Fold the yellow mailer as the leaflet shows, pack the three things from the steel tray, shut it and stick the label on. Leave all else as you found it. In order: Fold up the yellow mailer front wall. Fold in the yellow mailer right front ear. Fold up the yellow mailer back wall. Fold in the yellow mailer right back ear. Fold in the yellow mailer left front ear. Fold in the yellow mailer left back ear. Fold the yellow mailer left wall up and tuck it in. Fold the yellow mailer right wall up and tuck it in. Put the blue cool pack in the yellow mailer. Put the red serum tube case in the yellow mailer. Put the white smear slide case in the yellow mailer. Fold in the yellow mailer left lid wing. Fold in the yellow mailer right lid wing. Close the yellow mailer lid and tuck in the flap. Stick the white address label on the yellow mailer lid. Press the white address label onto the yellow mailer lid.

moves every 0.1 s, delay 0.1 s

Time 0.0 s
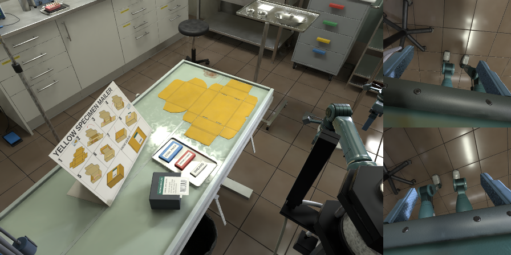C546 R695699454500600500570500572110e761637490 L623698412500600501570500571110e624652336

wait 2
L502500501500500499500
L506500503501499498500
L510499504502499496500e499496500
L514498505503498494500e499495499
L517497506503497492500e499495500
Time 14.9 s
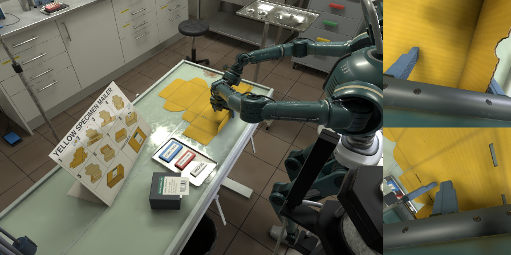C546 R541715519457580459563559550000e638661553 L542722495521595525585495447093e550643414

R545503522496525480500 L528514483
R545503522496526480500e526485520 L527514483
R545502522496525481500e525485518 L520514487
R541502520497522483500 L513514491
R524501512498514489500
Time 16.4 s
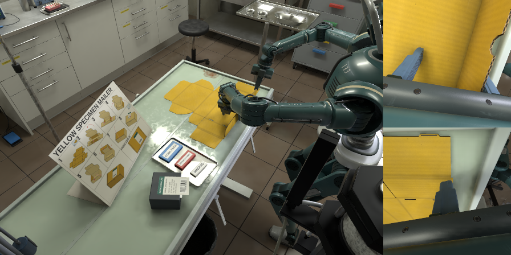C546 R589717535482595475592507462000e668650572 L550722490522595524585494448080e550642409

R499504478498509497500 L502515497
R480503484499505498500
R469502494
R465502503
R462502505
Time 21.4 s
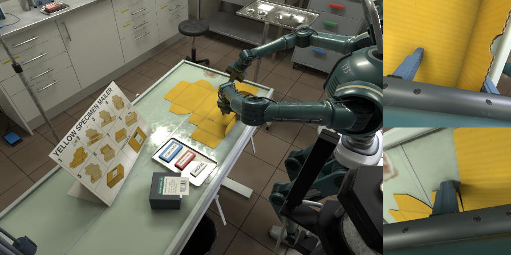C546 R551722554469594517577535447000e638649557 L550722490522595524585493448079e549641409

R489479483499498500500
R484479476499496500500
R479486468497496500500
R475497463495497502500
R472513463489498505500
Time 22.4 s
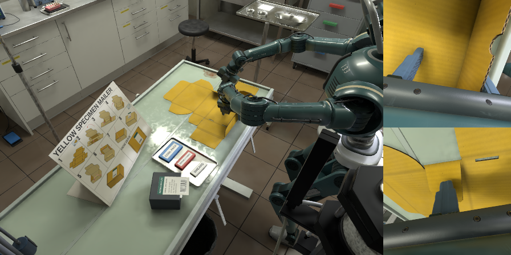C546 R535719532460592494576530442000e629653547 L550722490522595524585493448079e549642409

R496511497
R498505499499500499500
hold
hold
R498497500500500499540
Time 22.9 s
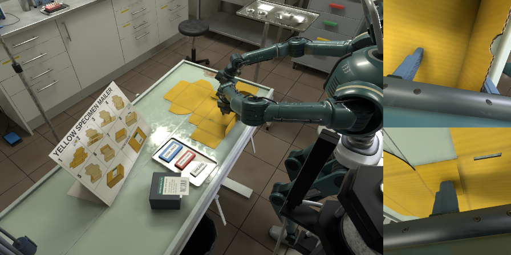C546 R533722530462592489577525442000e627656543 L550722490522595524585493448079e550642409

R498490501501500499540
R498487502502500499540
R499488505503500498540
R501491506504500497540
R502495507505500496540
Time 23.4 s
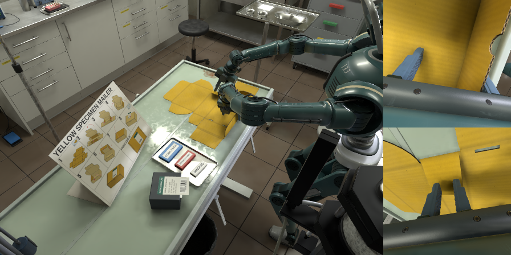C546 R533717530464593492578525443026e626652543 L550722490522595524585493448079e550641409

R502497509505500496540
R502499510506500496540
R503500511506500496537
R503501511506500495500
R504501510507500495500
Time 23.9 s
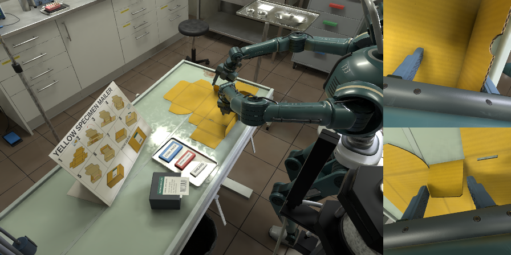C546 R536714536471596503580526446076e625648542 L550722490522595524585493448079e549641409

R505500509506500496500
R507500507505500496500
R508501505505500497494
R506503502503500498500
R506503500501500498490
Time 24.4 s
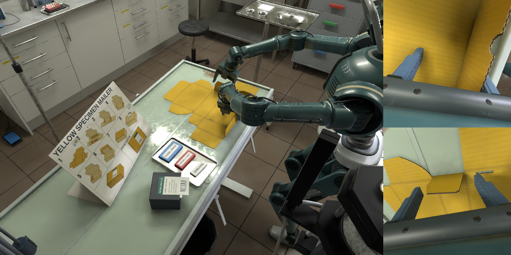C546 R539713539477596513582527449090e625646543 L550722490522595524585493448079e549641409

R506499496
R509496493498500497491
R513492491496500494500
R517492487495500491477
R520493485493500489500
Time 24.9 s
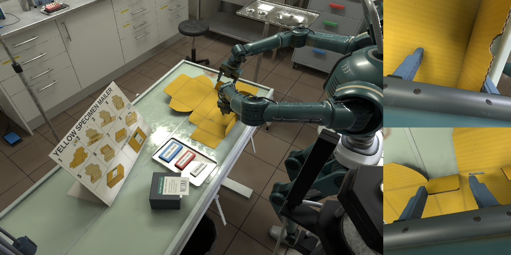C546 R544709537480597513582524448073e627643546 L550722490522595524585493448079e549641409

R523497484492499488472
R525505484492499488500
R523511485493500489474
R519514488495500492500
R514515491e505502505
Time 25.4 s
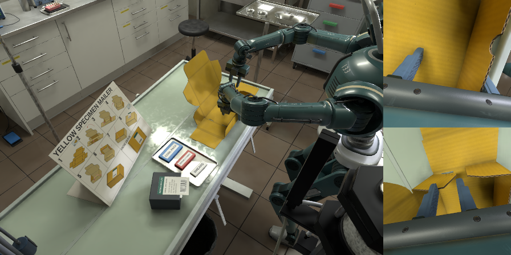C546 R555705530496600502585505447028e629642549 L550722490522595524585493448080e550642409

R511515492499500497500
R507515493
R502515493
R497514494
R498514495
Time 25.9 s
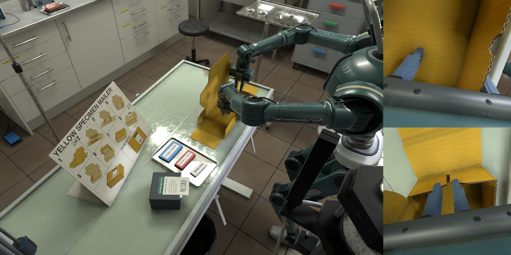C546 R560709525499600501585502447019e630642550 L550722490522595524585493448079e550642409

hold
hold
L504497495e500494499
L505478493
L503457491
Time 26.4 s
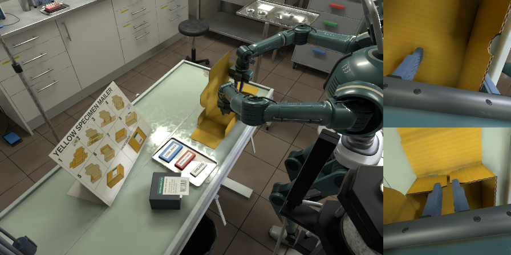C546 R559710524499600501585501447019e630642550 L551720489524595522585491448080e549638408

R501513499 L501449486499501499460
L499460480499501500460e501475476
L499476476499500501460
L498490472498500504460
L497498468497500505460
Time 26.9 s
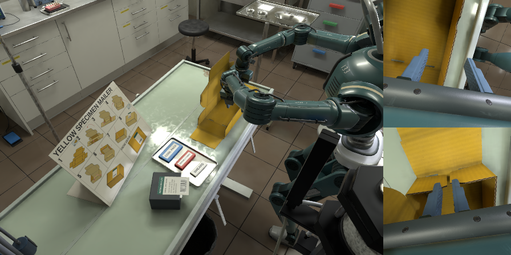C546 R559710524499600501585501447019e630642550 L551700480523595521585490448059e550629397

L497501466497500505460
L497502467498501506460
L497504470498501505500
L497508474498500504500e506498479
L497514481498500503500
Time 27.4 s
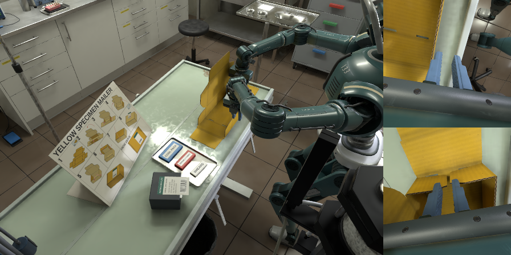C546 R559710524499600501584501447019e630642550 L550700462513598517585498447014e552626381

L497520489499500502500
L497526495499500501500
L496529499
L493527501
L488522503
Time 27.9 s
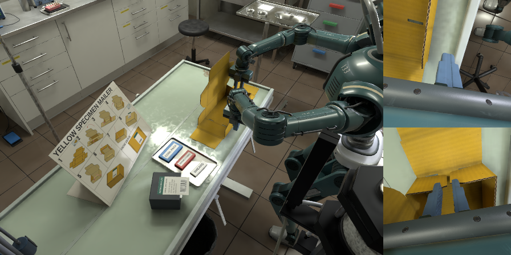C546 R559710524499600501584501447019e630642550 L549713456509598515585500448000e553631379

L478513507
L470505513e495503519
L471502523e494501527
L478501532e494501534
L492501538
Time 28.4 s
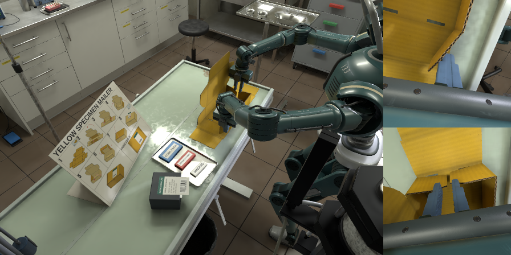C546 R559710524499600501584501446019e629642550 L538717462510598515585500447000e550633387

L505500539
L518500533
L527501524
L529501514
L524501505
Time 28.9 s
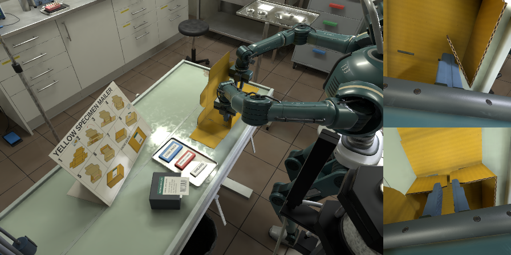C546 R559710524499600501584501446019e629642550 L544717480509598515585500447000e549634404

L514502501e500496501
L505502500e500497502
hold
hold
R500513501500497499500 L497486501502498499500
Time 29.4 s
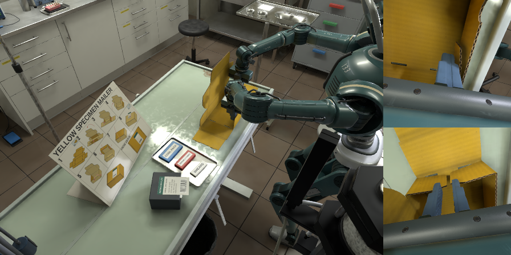C546 R559710524499600501585501447019e629642549 L550717481509598515585500448000e549633404

R499513500500495499500 L493470500505496498500
L486465494509496497500
L480471485513498496500
R500513501499499499500 L472483474515499494500
L466495466517499493500e511515449
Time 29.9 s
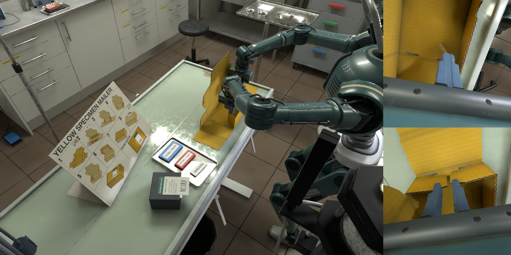C546 R559710524499600501587501450019e629642549 L545703478512595529588504452000e550630391

L459504465517499493500e512518457
L453508470516498493500e510522473
L448512482514498494500e501523498
L445516494512499496500e494523520
L448518508509499498500e492522535
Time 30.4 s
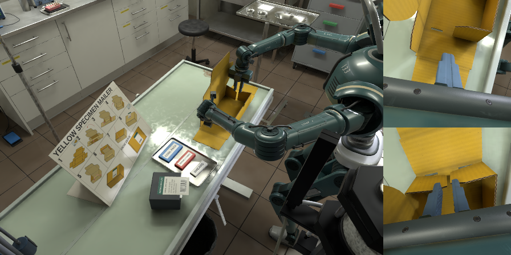C546 R559710524499600500587501451019e629643549 L522704461522580556590506456000e554640374

L455518517505498500500
L468516525502498501500
L484514529501499502500
L500511532
L511509533
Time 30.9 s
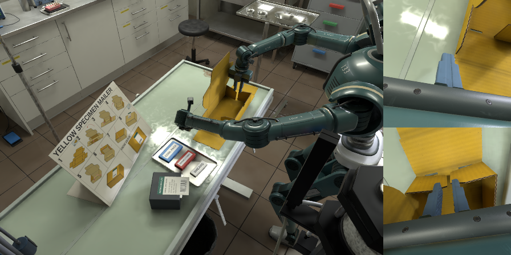C546 R559710524499600500587501451019e629643549 L502712470521573565591510459000e551651395

L517506519499498500500
L519503500498496499500e500490476
L520502489494488496500e501482467
L524501489491480493500e502477467
L525501494491475492500e502474475
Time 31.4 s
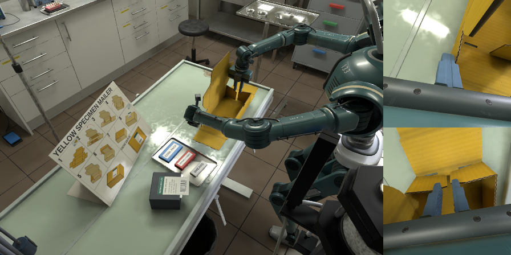C546 R559710524499600500587501451019e629643549 L511714476516576563594507468000e551648390

L522501499491473491500
L519501504493472491500
L518501507494472491500
L516501511495473492500e498467518
L513501513496473494500
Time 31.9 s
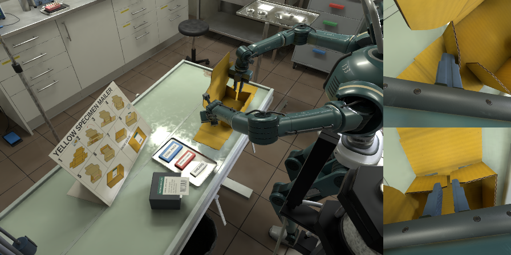C546 R559710524499600500587501451019e629642549 L524714476497584554597489523000e551630387

L509500514497475495500
L507501515498477496500e502474535
L505501514498478498500e502486527
L503501518499477499500e499504518
L500501525500473499500e496521516
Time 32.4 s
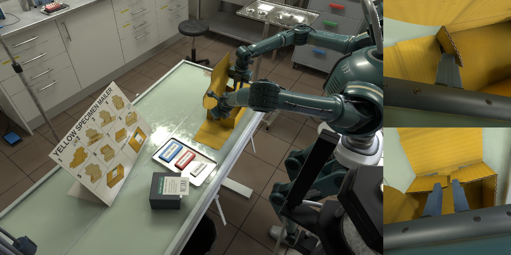C546 R559710524499600500587501451019e629643549 L529714483479587545576486563000e551619403

L495501527501474501500e496526518
L489501525501479502500e498523520
L490502517501486502500e499517513
L495502508e500507506
Le500502501
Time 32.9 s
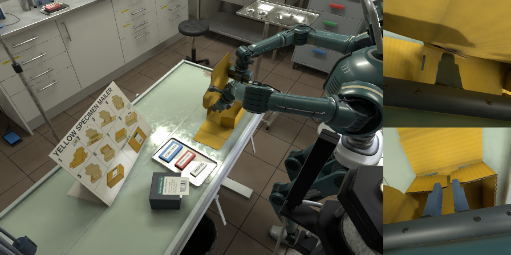C546 R559710524499600500587501451019e629643549 L526714494463586535549486586000e550629410

hold
hold
L502492498500500498500
L508479495498501496500
L511473489496501494500
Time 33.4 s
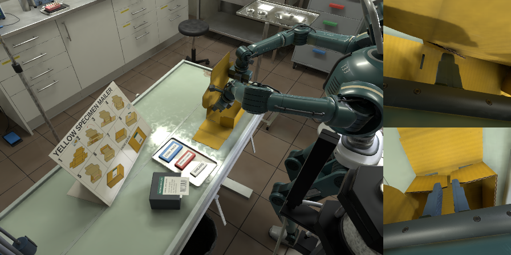C546 R559710524499600500587501451019e629643549 L527713494463586535548486587000e550629410

L509474480494501492500
L503479468491502489500e503481476
L496484456488502487500
L490493449488503487500
L483502447489504488500
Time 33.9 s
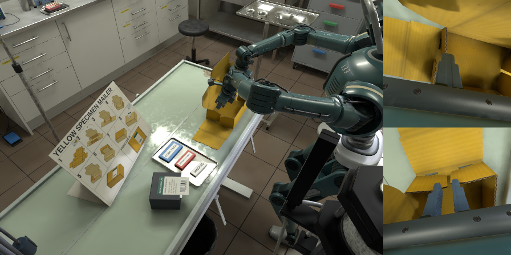C546 R559710524499600500587501451019e629643549 L530699480478595523548490587000e551619398

L477510448490504490500
L475516450490503491500e501509483
L476524454491503493500e500511490
L478532460493504494500e499521491
L481535467494503496500e498525495
